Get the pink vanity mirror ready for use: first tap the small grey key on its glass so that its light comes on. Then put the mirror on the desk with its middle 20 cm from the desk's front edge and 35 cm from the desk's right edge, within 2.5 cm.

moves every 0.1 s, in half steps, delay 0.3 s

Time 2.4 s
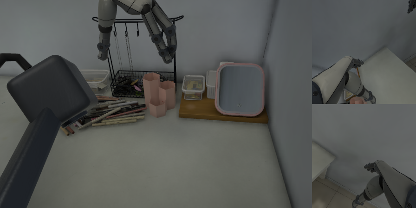C536 R506552244501600500598499481096t515488623i521606624m504606625r487607622l472604602e464506182 L487539342500600500402500519096t515512623i521394624m504394625r487393622l472396602e401512353

hold
Lt507496501i500497499m500499500
Lt537474501i501491496m500491499r500496499
Lt558443487i503475486m500478495r499487495l497496497
Lt550418467i505470479m500461483r497472485l494491493
Lt510412453i505472478m500465479r496469480l490484486
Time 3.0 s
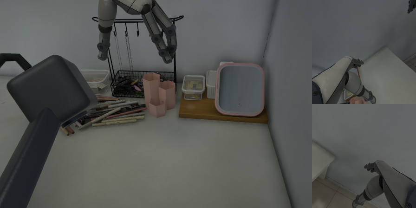C536 R506552244501600500598499481096t515488623i521606624m504606625r487607622l472604602e464506182 L487539342500600500402500519096t516511623i521394624m504394625r487393622l472396602e401512353

Lt485439464i503484485r496479484l491484485
Li501495495m501491491l494492492
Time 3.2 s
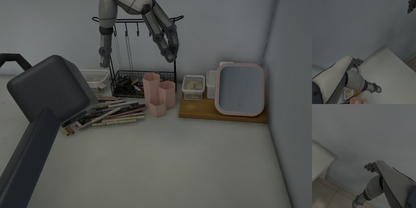C536 R506552244501600500598499481096t515488623i521606624m504606625r487607622l472604602e464506182 L487539342500600500402500519089t552488624i522385620m504383624r487388620l471395602e401512353

Lt488490495i500500499m501499499
Lt494502506i501510509m500523516r501512510l499501501
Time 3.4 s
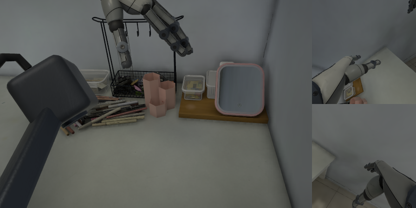C536 R506552244501600500598499481096t515488623i521606624m504606625r487607622l472604602e464506182 L487539342500600500402500519054t580430594i526365606m504356611r485366608l467389598e401512353

Lt491511513i502515512m500581519r504560521l503525513
Lt484518516i502526518m501606480r507598493l511566505
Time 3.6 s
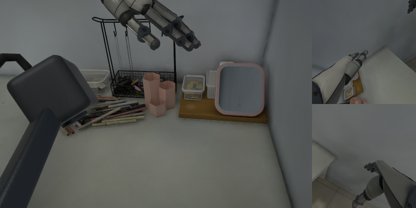C536 R506552244501600500598499481096t515488623i521606624m504606625r487607622l472604602e464506182 L487539342500600500402500519033t563401577i527358599m504348603r483358601l462381590e401512353

Lt477518511i501521513m501581443r506586451l516577471
Lt482509504r505543440l511551452
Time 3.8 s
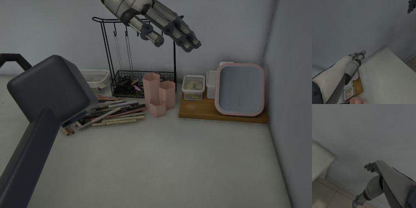C536 R506552244501600500598499481096t515488623i521606624m504606625r487607622l472604602e464506182 L487539342500600500402500519027t558399578i527362602m505353608r483360603l461383592e401512353

Lt491506501i500506503r501507463l507515462
Lt497503502m500499493l503500486
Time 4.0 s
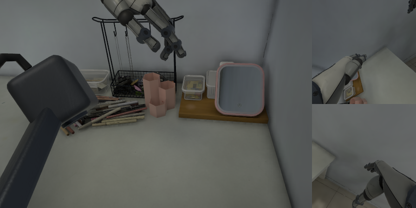C536 R506552244501600500598499481096t515488623i521606624m504606625r487607622l472604602e464506182 L487539342500600500402500519000t550409589i528375613m504428620r485420620l466412605e401512353

Lt500503501r500500496l501499495
L503500501i500501500l501500498
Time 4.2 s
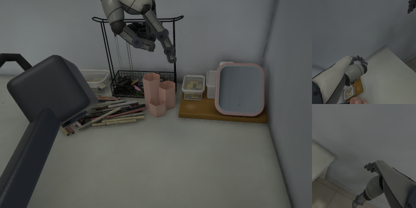C536 R506552244501600500598499481096t515488623i521606624m504606625r487607622l472604602e464506182 L487539342500600500402500519000t535418594i529387620m505460571r490463571l476463572e401512353

L508500503502498499500l500500498
L519500506505496497500l500500498
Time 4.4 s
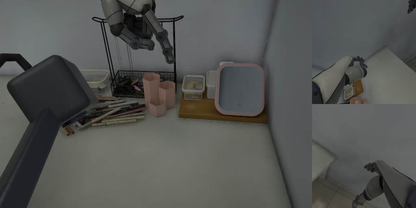C536 R506552244501600500598499481096t515488623i521606624m504606625r487607622l472604602e464506182 L487539342500600500402500519000t533420594i529389621m505460565r490462560l478463558e401512353

L530498511508494498500
L544498516512490496500
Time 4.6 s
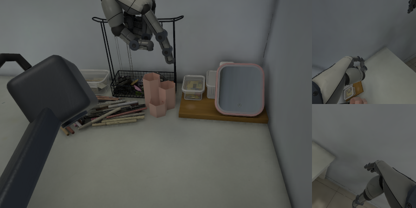C536 R506552244501600500598499481096t515488623i521606624m504606625r487607622l472604602e464506182 L488539342500600500402500519000t533421595i529390621m505459564r490463559l478463556e402512353

L558498517514488493500
L569498516514486488500
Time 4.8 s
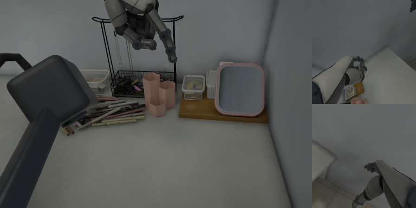C536 R506552244501600500598499481096t515488623i521606624m504606625r487607622l472604602e464506182 L490539342501600501402500518000t533422595i529390621m505459564r490463558l478463555e403512353

L578498516513484486500
L587500516512482485500
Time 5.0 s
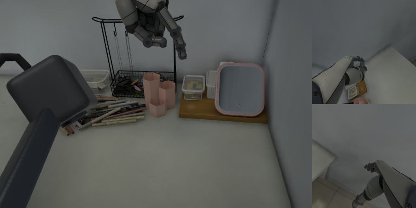C536 R506552244501600500598499481096t515488623i521606624m504606625r487607622l472604602e464506182 L494538344501600506401501514000t533422595i529390621m505459564r490463558l478463554e407512354

L593506515511482481500
L597512514509480478500e568530497
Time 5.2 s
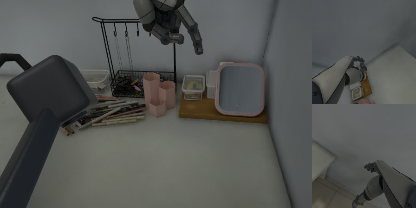C536 R506552244501600500598499481096t515488623i521606624m504606625r487607622l472604602e464506182 L502538346505599511400504509000t533422595i529390621m505459564r490463558l478463554e413512355

L595518510505478475500e563534492
L590528510501476475500
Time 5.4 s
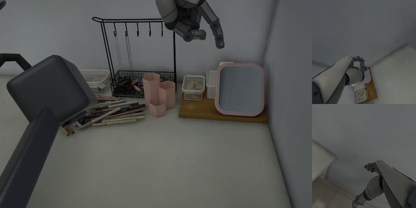C536 R506552244501600500598499481096t515488623i521606624m504606625r487607622l472604602e464506182 L512538348509598516400509503000t533422595i529390621m505459564r490463558l478463554e421514356

L586538515498474474500
Re499500498 L577552519496474475500e549564482
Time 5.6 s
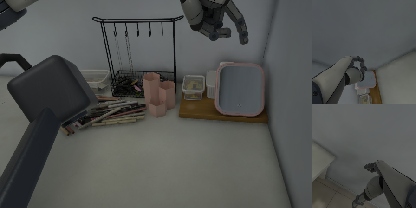C536 R506552244501600500598499481096t515488623i521606624m504606625r487607622l472604602e464506182 L523539350515597520401517496000t533422595i529390621m505459564r490463558l478463554e429518355

L563564522494472476500e541572479
L548576527494470479500e530578476
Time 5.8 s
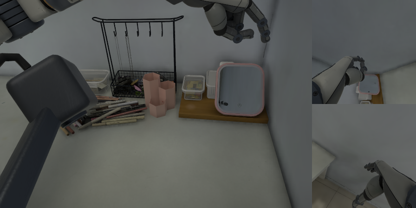C536 R506552244501600500598499481096t515488623i521606624m504606625r487607622l472604602e464506182 L533542351522595522404525487000t533422595i529390621m505459564r490463558l478463554e436523354

L534582532493470481500e520576474
L518592536495470485500e511576472
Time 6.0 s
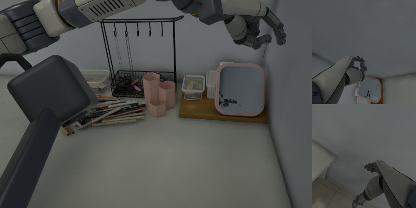C536 R506552244501600500598499481096t515488623i521606624m504606625r487607622l472604602e464506182 L542547353528593522408533477000t533422595i529390621m505459564r490463558l478463554e442529352

L505596536496472488500e501574470
L490594534495474491500e494568471
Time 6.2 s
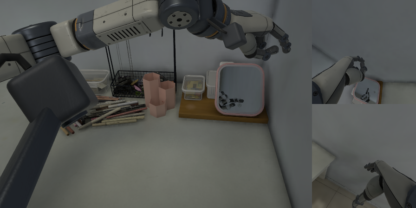C536 R506552244501600500598499481096t515488623i521606624m504606625r487607622l472604602e464506182 L547556356533592523415539466000t533422595i529390621m505459564r490463558l478463554e445538350

L481590532497476495500e489562474
L477582530498478496500e487552475
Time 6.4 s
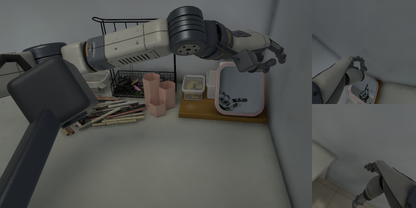C536 R506552244501600500598499481096t515488623i521606624m504606625r487607622l472604602e464506182 L550566360535590524421543455000t533422595i529390621m505459564r490463558l478463554e447546347

L475574526499480498500e486542478
L477558521500486500500e486532482
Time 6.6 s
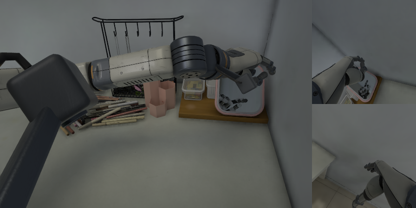C536 R506552244501600500598499481096t515488623i521606624m504606625r487607622l472604602e464506182 L549576364536590526428544447000t533422595i529390621m505459564r490463558l478463554e446554344

L479544515500490500500
L487526509502492499500
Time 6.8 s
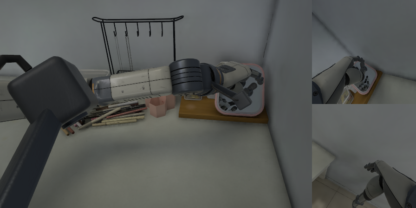C536 R506552244501600500598499481096t515488623i521606624m504606625r487607622l472604602e464506182 L546585367535589528433545441000t533422595i529390621m505459564r490463558l478463554e444560341

L493514504
hold
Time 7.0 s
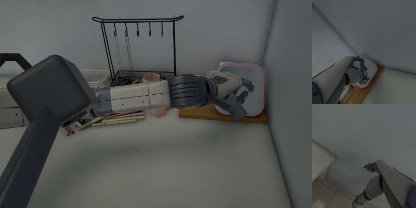C536 R506552244501600500598499481096t515488623i521606624m504606625r487607622l472604602e464506182 L543592370533589530437545437000t533422595i529390621m505459564r490463558l478463554e443563339

hold
hold
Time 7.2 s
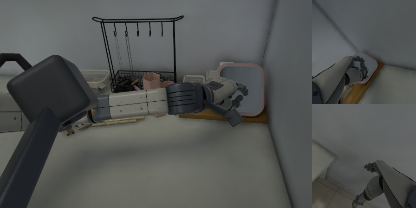C536 R506552244501600500598499481096t515488623i521606624m504606625r487607622l472604602e464506182 L542595371533589531439545435000t533422595i529390621m505459564r490463558l478463554e442565338

L502510504
L503522510498500501500
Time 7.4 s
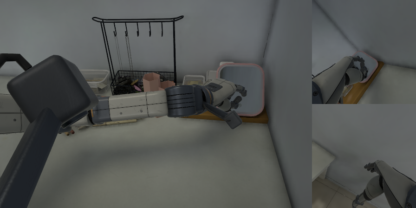C536 R506552244501600500598499481096t515488623i521606624m504606625r487607622l472604602e464506182 L541596371533589532439546435000t533422595i529390621m505459564r490463558l478463554e442565338

L505534518
L505542522
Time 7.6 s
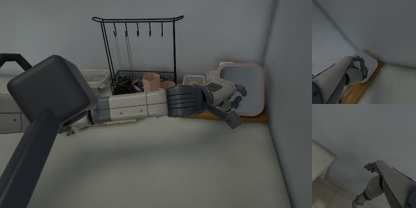C536 R506552244501600500598499481096t515488623i521606624m504606625r487607622l472604602e464506182 L541596371533589532439546435000t533422595i529390621m505459564r490463558l478463554e442565338

L504542521
L502536517501500502500
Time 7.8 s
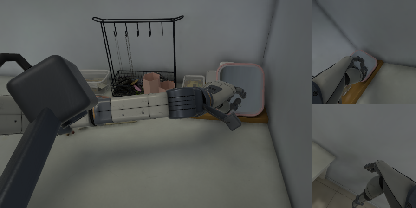C536 R506552244501600500598499481096t515488623i521606624m504606625r487607622l472604602e464506182 L542599373532589531439545435000t533422595i529390621m505459564r490463558l478463554e442566337

L501528511
L502520508
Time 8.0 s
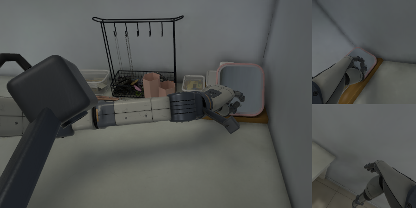C536 R506552244501600500598499481096t515488623i521606624m504606625r487607622l472604602e464506182 L542604375532589531439545435000t533422595i529390621m505459564r490463558l478463554e444566336

L501516506
L500512504
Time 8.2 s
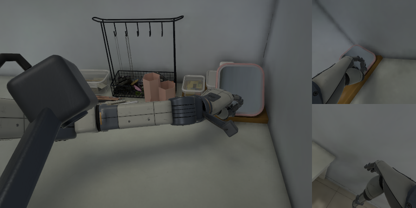C536 R506552244501600500598499481096t515488623i521606624m504606625r487607622l472604602e464506182 L543608377531590531438544435000t533422595i529390621m505459564r490463558l478463554e445567335

L501506502
hold
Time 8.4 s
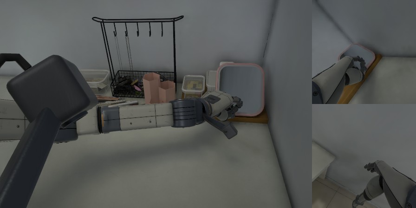C536 R506552244501600500598499481096t515488623i521606624m504606625r487607622l472604602e464506182 L543610378531590531439544435000t533422595i529390621m505459564r490463558l478463554e446567334

L500500500
L498494496
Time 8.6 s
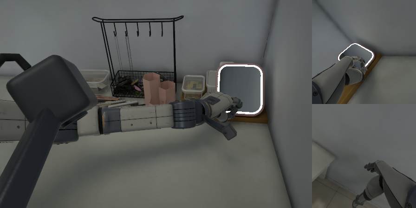C536 R506552244501600500598499481096t515488623i521606624m504606625r487607622l472604602e464506182 L543611378532589532439545435000t533422595i529390621m505459564r490463558l478463554e446568333

L495480494496496497500i500501501
L493472490495494494500
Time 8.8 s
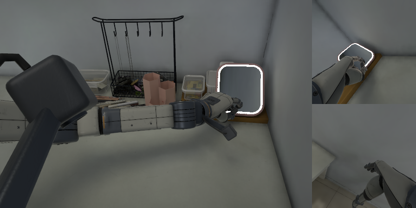C536 R506552244501600500598499481096t515488623i521606624m504606625r487607622l472604602e464506182 L543611378532589532439545435000t533422595i529390621m505459564r490463558l478463554e446568333

L486470489489488488500
L479472490485482483500
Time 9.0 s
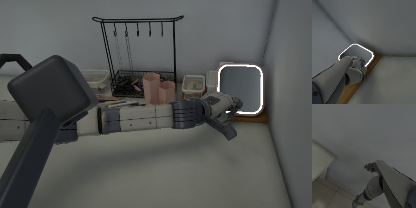C536 R506552244501600500598499481096t515488623i521606624m504606625r487607622l472604602e464506182 L543610377532590531439545434000t533422595i529390621m505459564r490463558l478463554e446568334

L477472489484478481500
L477474489484478481500
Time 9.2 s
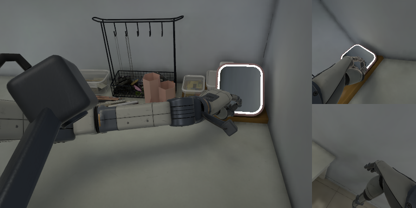C536 R506552244501600500598499481096t515488623i521606624m504606625r487607622l472604602e464506182 L542606376534589530443545431000t533422595i529390622m505459564r490463558l478463554e444568334

L480478492486482485500
L487484496488488490500
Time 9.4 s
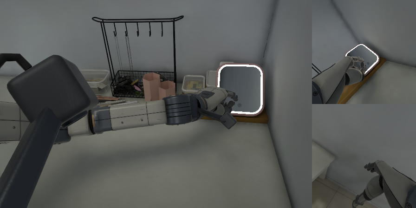C536 R506552244501600500598499481096t515488623i521606624m504606625r487607622l472604602e464506182 L539603375538589527451544424000t533422595i529390622m505459564r490463558l478463554e441569335

L495492498495494494500
hold
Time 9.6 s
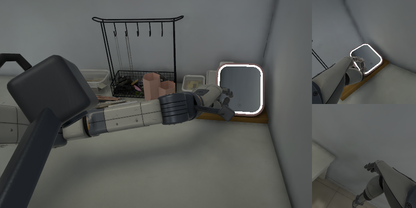C536 R506552244501600500598499481096t515488623i521606624m504606625r487607622l472604602e464506182 L537600374542587525461542418000t533422595i529390622m505459564r490463558l478463554e439571334

hold
hold
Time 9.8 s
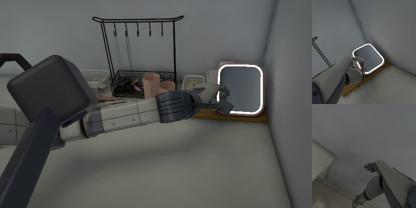C536 R506552244501600500598499481096t515488623i521606624m504606625r487607622l472604602e464506182 L536598374544587523465540415000t533422595i529390622m505459564r490463558l478463554e438572333

Lt500502502
Lt499516516i498501500m500502512r500499501
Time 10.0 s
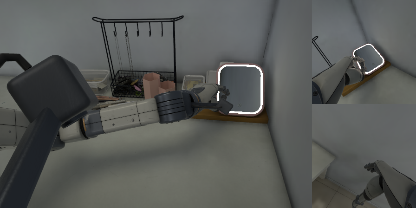C536 R506552244501600500598499481096t515488623i521606624m504606625r487607622l472604602e464506182 L536599373544587523466541415000t533422595i529390622m505459564r490463558l478463554e438572333

Lt494542530i497502502m500491540r500499503l500499501
Lt487567528i496503502m500459557l501500501
Lt487566515i497503502m501436546r500498505l501499504
Lt488549500i498503501m501444520r500498505
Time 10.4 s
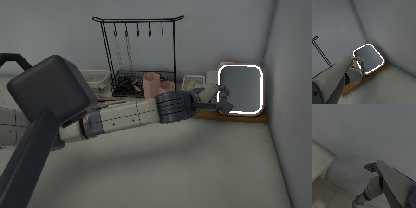C536 R506552244501600500598499481096t515488623i521606624m504606625r487607622l472604602e464506182 L536599373544587523466541415000t533425599i528391622m505460567r490463558l478463554e438572333

Lt493528495
Lm500489499l500499502
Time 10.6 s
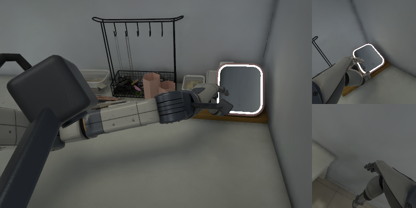C536 R506552244501600500598499481096t515488623i521606624m504606625r487607622l472604602e464506182 L536599373544587524466541415024t528460624i526391623m505451605r490462561l478462555e438572333

hold
hold
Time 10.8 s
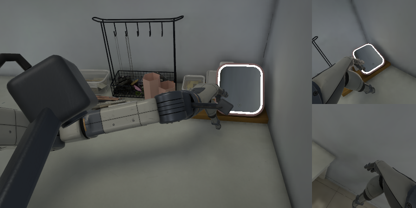C536 R506552244501600500598499481096t515488623i521606624m504606625r487607622l472604602e464506182 L536599373544587523466541415084t519499627i524395624m506404626r490461564l479462558e438572333

hold
hold
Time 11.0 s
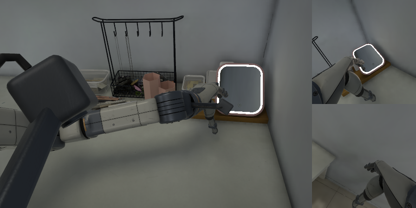C536 R506552244501600500598499481096t515488623i521606624m504606625r487607622l472604602e464506182 L536599373544587524466541415096t516510624i524394624m506395625r490460565l479462559e438572333

hold
hold
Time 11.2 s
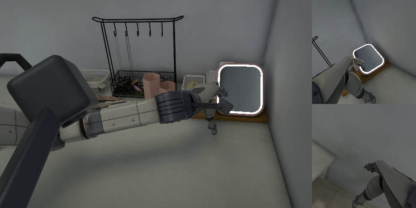C536 R506552244501600500598499481096t515488623i521606624m504606625r487607622l472604602e464506182 L536599373544587524466541415096t515512623i524394624m506394625r490460566l478461560e438572333

L498500501496496497500t500490502i500508501m500506500
L497500504495492494500t500482502i500516501m500512500
L496498506490488489500i500514501m500512500
L497498511486482485500t500489500i500512500m500512500e504504494
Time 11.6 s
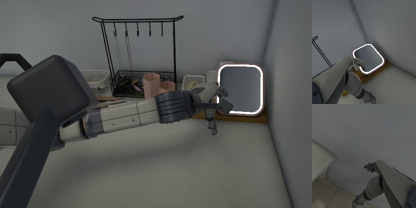C536 R506552244501600500598499481096t515488623i521606624m504606625r487607622l472604602e464506182 L536599374544587523466540415096t515512623i524395624m506394625r490460566l478461560e438572333

L497498511483478480500t500489500i500512500m500512500
L497498511480478479500t500487500i500511500m500512500
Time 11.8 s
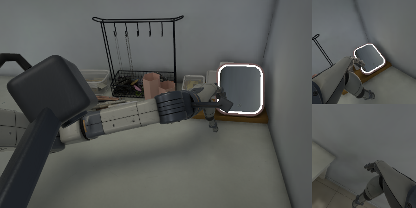C536 R506552244501600500598499481096t515488623i521606624m504606625r487607622l472604602e464506182 L535599374546586523470539413080t515499625i524406625m506402625r490460566l478461560e438573333

L496498513480476479500t500488500i500512500m500512500
L496498513480476479500t500490500i500512500m500512500
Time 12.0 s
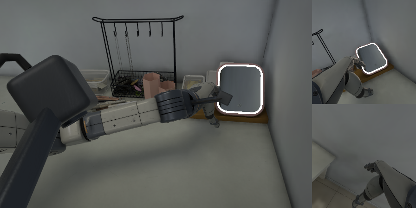C536 R506552244501600500598499481096t515488623i521606624m504606625r487607622l472604602e464506182 L535598375550584521480535409067t515493625i524413626m506409625r490460566l478461560e438573332

L495500512480476479500t500493500i500505500m500512500
L495500512482476478500t500498500i500504500m500505500
